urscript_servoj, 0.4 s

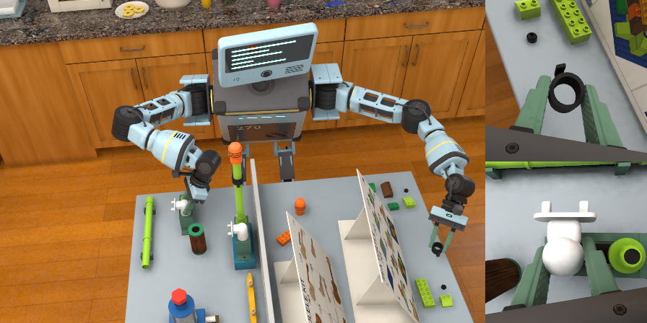R joints 149 42 -116 118 -92 99 144, 477 -282 101, 13 -47 -87, -96 -27 0, 32. L joints 128 65 -107 58 -43 48 -57, 666 542 67, 63 -37 -68, -50 -86 0, 32. Torso joints 334. Base. Camera 1679 -35 1514, -71 -2 -71, 2 100 -5
servoj([2.5975, 0.7329, -2.0221, 2.0531, -1.6115, 1.7204, 2.5207]) # right
rq_move(181) # right
servoj([2.2275, 1.1410, -1.8759, 1.0069, -0.7536, 0.8403, -0.9877]) # left
rq_move(180) # left
set_torso([0.334])
set_base([0.000, 0.000, 0.0000])

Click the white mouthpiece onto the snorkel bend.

servoj([2.5997, 0.7428, -2.0147, 2.0565, -1.5980, 1.7183, 2.5138]) # right
rq_move(137) # right
servoj([2.2318, 1.1433, -1.8762, 1.0101, -0.7559, 0.8413, -0.9853]) # left
rq_move(181) # left
set_base([0.000, 0.000, 0.0001])
